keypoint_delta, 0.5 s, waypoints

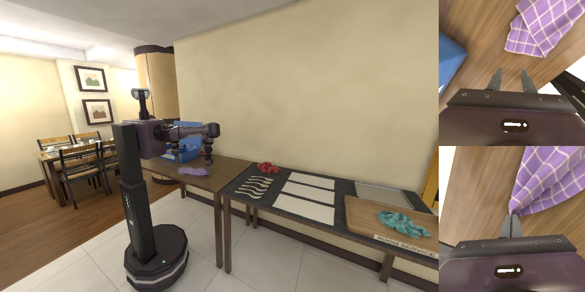R -118 604 1361, -5 100 0, -6 0 100, 2. L -430 565 1557, 5 100 0, 5 0 -100, 40. Base. Camera 656, -1 26 96, 100 3 0

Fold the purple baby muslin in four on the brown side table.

R501518500501501466497501534 L521522502 B500500500
